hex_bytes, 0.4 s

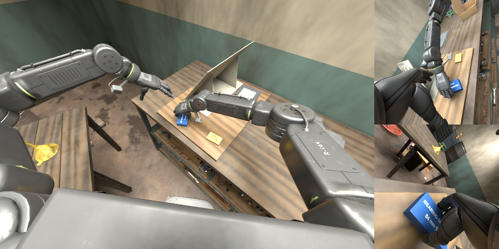R -21 542 440, 5 95 29, -99 1 15, 51, tips 14 5 104, 18 68 105, 3 68 105, -10 68 102, -24 64 92. L -128 356 383, 0 99 12, -98 2 -19, 81, tips 7 18 100, 19 -106 96, 3 -101 103, -12 -102 97, -26 -94 81. Base. Head 7 55. Camera 1385, 0 82 58, 100 0 0

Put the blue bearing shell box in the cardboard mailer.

76F7FA4F38008008008E480080080080080080080080080080080080080080080080080080080080080000F800800800800800800800800800800800800800800800800800800800800
